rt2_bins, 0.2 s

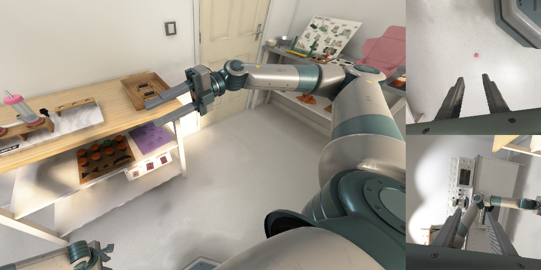R 471 -105 1159, 0 98 -17, 0 -17 -98, 50. L 432 281 468, 0 0 -100, -100 0 0, 38. Base. Camera 125 -43 1410, 61 -37 -70, -52 -86 0

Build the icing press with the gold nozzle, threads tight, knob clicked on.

0 127 128 113 128 128 128 155 128 128 112 128 128 128 179 128 128 128
